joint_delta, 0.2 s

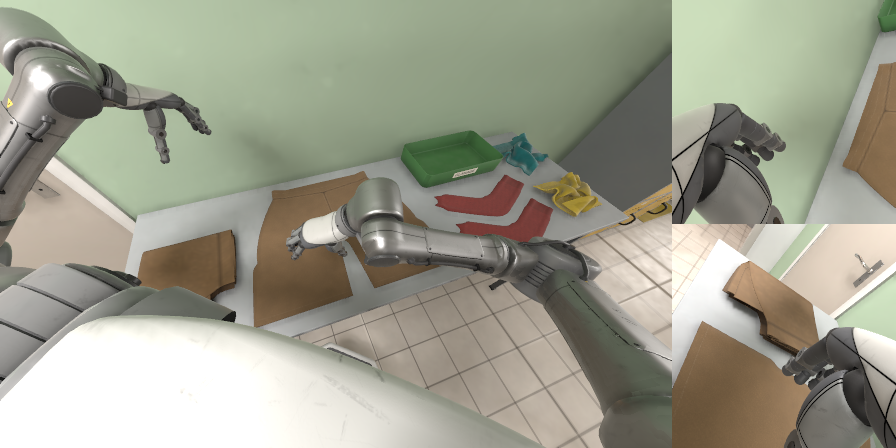R joints 57 20 -71 129 56 -68 2, 353 157 957, 9 7 -99, -31 95 3, 104, tips 9 -10 133, 25 112 135, 7 113 135, -11 113 131. L joints -12 71 38 135 75 -89 29, 433 517 1136, 0 0 -100, -100 0 0, 104, tips 9 10 133, 25 -112 135, 7 -113 135, -11 -113 131. Torso joints 767. Base. Head 20 54. Camera 122 28 1455, 54 20 -81, 35 -94 0

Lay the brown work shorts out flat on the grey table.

R496495502507537477520500t500500500i500500500m500500500r500500500 L500499499500499501500500 B500500500
